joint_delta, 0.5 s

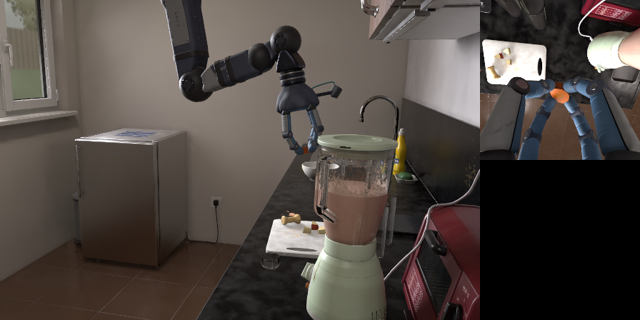R joints 64 3 117 2 -107 110, 157 -322 1100, 11 -20 -97, -99 -8 -9, 25, tips 0 -22 146, 19 0 146, 0 19 146, -18 0 146. Torso joints 649. Base. Camera -566 -1031 1271, 59 78 -20, 80 -60 1

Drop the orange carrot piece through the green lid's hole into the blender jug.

R557551532487475650485t500507497i489500495m499490496r512500494
